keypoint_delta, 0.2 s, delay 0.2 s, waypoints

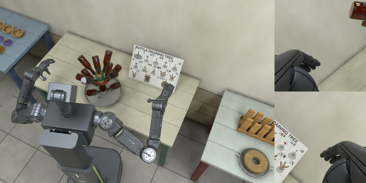R 179 1388 892, 24 84 49, 36 -55 75, 81, tips 12 -10 103, 17 88 105, 4 89 105, -10 90 103, -24 88 86. L -663 1427 1141, 19 87 46, -34 50 -80, 81, tips 13 11 103, 17 -88 105, 3 -90 106, -10 -90 102, -24 -88 86. Base. Camera 1727, -1 84 54, 100 1 0

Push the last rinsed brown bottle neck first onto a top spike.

done
